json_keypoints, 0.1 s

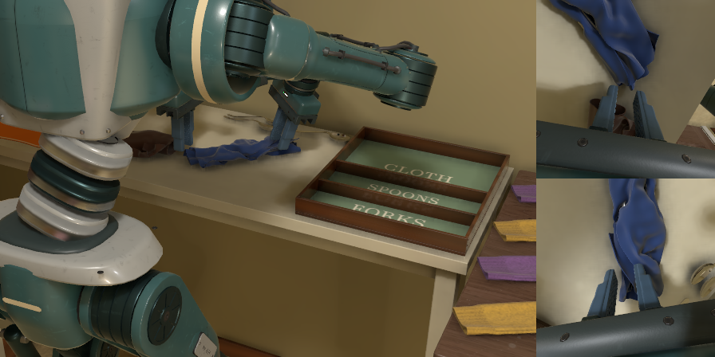R 485 -126 38, 1 30 -95, 62 75 25, 23. L 400 45 37, -1 0 -100, -100 6 1, 22. Base. Camera -886 -650 719, 82 33 -46, 38 -93 1
{"right": {"points": [483.7, -162.7, 152.8, 472.1, -142.5, 33.1, 498.5, -110.4, 43.7]}, "left": {"points": [401.3, 45.3, 156.9, 378.8, 46.6, 37.2, 420.5, 44.1, 36.6]}, "base": [0.0, 0.0, 0.000]}

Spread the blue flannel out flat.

{"right": {"points": [484.5, -164.4, 168.9, 471.4, -146.0, 49.0, 500.5, -114.0, 58.9]}, "left": {"points": [400.7, 45.7, 173.7, 376.6, 47.4, 54.1, 421.4, 44.6, 53.4]}, "base": [0.0, 0.1, 0.000]}
